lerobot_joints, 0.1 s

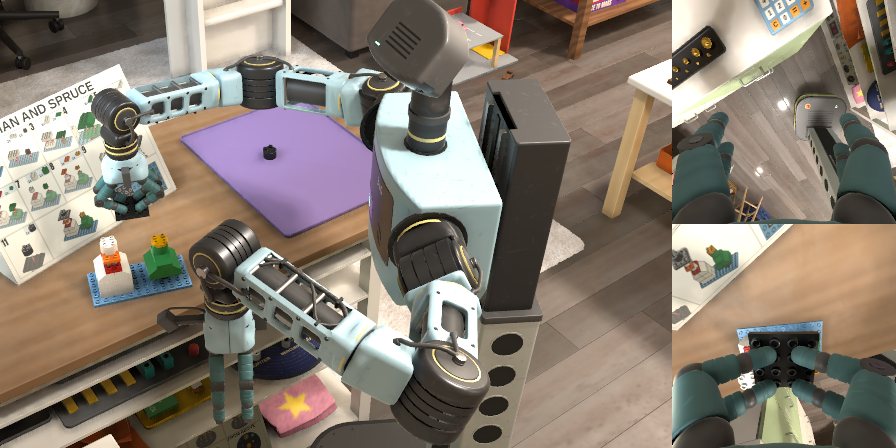R joints 79 40 -72 77 -100 99 26, 557 -237 146, -2 0 -100, -99 -16 2, 12, tips 19 -14 109, 19 14 109, -19 15 109, -19 -15 109. L joints 151 76 -129 120 111 -102 131, 369 324 287, 0 0 -100, 0 -100 0, 112, tips 19 66 131, 19 -66 131, -19 -66 131, -19 66 131. Torso joints 639. Base. Camera 350 1160 1231, -11 -77 -63, -99 11 3
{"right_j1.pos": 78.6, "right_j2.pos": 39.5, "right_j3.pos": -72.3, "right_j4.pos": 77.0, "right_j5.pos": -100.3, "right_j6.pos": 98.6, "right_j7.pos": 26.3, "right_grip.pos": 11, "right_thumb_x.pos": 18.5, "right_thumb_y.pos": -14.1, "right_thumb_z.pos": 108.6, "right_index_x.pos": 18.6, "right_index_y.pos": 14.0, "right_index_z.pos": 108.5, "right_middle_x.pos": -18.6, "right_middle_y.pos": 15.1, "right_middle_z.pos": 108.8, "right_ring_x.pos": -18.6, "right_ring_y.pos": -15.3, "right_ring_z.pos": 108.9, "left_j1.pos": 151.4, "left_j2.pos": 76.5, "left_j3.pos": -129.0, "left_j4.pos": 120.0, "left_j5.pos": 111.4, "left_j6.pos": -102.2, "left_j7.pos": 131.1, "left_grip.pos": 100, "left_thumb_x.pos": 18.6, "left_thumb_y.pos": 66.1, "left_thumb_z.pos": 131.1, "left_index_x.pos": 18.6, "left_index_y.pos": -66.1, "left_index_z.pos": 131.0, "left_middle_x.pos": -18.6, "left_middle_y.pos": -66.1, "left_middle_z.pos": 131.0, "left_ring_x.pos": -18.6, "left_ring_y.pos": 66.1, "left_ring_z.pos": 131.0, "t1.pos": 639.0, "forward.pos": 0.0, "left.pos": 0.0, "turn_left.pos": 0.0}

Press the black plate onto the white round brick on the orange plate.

{"right_j1.pos": 80.8, "right_j2.pos": 27.3, "right_j3.pos": -74.0, "right_j4.pos": 63.8, "right_j5.pos": -102.8, "right_j6.pos": 96.7, "right_j7.pos": 21.4, "right_grip.pos": 0, "right_thumb_x.pos": 18.5, "right_thumb_y.pos": -9.7, "right_thumb_z.pos": 105.9, "right_index_x.pos": 18.6, "right_index_y.pos": 7.1, "right_index_z.pos": 103.6, "right_middle_x.pos": -18.6, "right_middle_y.pos": 7.2, "right_middle_z.pos": 103.4, "right_ring_x.pos": -18.6, "right_ring_y.pos": -6.8, "right_ring_z.pos": 103.6, "left_j1.pos": 151.5, "left_j2.pos": 76.6, "left_j3.pos": -129.0, "left_j4.pos": 120.0, "left_j5.pos": 111.5, "left_j6.pos": -102.2, "left_j7.pos": 131.1, "left_grip.pos": 100, "left_thumb_x.pos": 18.6, "left_thumb_y.pos": 66.1, "left_thumb_z.pos": 131.1, "left_index_x.pos": 18.6, "left_index_y.pos": -66.1, "left_index_z.pos": 131.0, "left_middle_x.pos": -18.6, "left_middle_y.pos": -66.1, "left_middle_z.pos": 131.0, "left_ring_x.pos": -18.6, "left_ring_y.pos": 66.1, "left_ring_z.pos": 131.0, "t1.pos": 639.0, "forward.pos": -0.1, "left.pos": 0.1, "turn_left.pos": 0.0}
